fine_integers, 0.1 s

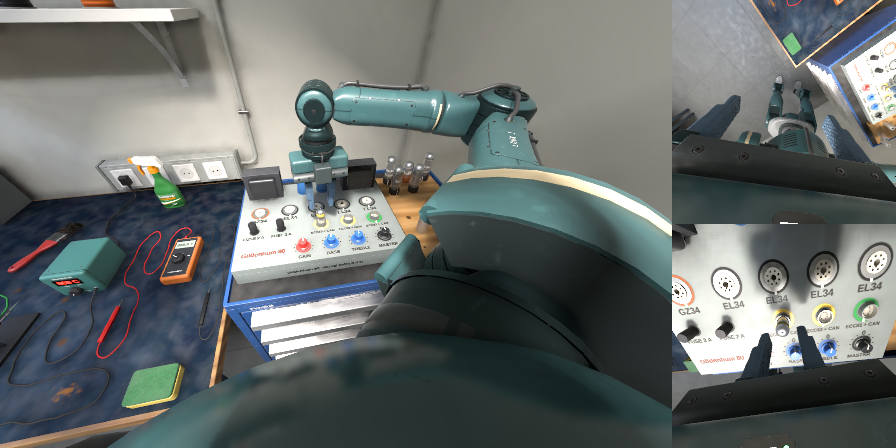R 375 -350 130, 1 0 -100, -55 -83 0, 35. L 360 143 490, 0 0 -100, 0 -100 0, 110. Base. Head -49 44. Camera 82 -62 457, 46 -54 -70, -76 -65 0
37515,-34966,13011,-30081,9032,-109,3451,35961,14270,49036,31406,34,11,11000,0,0,0,-8629,7753

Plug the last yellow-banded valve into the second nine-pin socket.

35856,-37359,13850,-29879,9567,14,3451,35968,14234,49029,31409,33,13,11000,-22,1,-2,-8604,7744
